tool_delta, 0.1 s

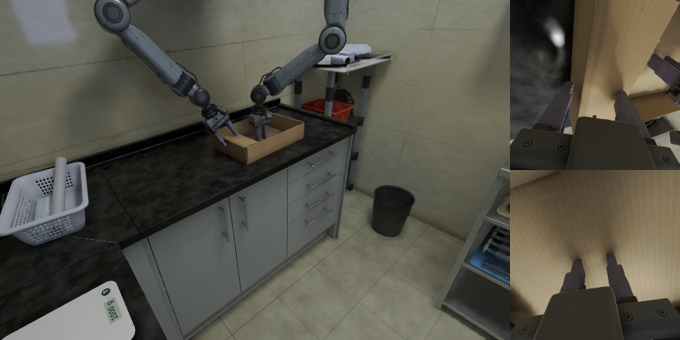R 0 523 1178, 0 100 0, 81 0 59, 33. L -137 458 1049, 45 89 10, 68 -41 61, 60. Base. Camera 1338, -3 51 86, 100 6 0

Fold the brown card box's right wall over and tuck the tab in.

R500500508 L504509508516499497500 B500500500
